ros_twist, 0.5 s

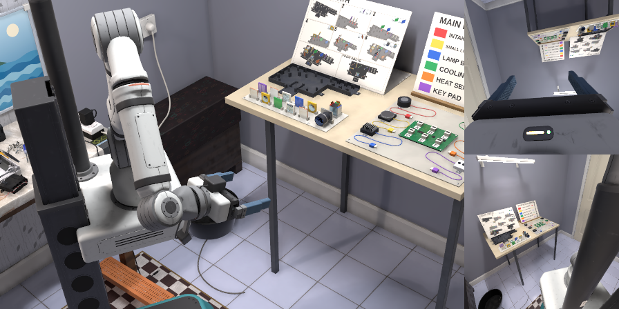R 240 -374 1120, 89 34 -30, -34 94 4, 110. Base. Camera -89 -1401 1968, 23 79 -57, 94 -33 -7

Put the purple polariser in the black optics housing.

twist: {linear: {x: 0.001, y: 0.000, z: 0.000}, angular: {x: 0.00, y: 0.00, z: 0.00}}
gripper: {position: 0.110}
cmd_vel: {linear: {x: 0.246, y: 0.015}, angular: {z: 0.204}}
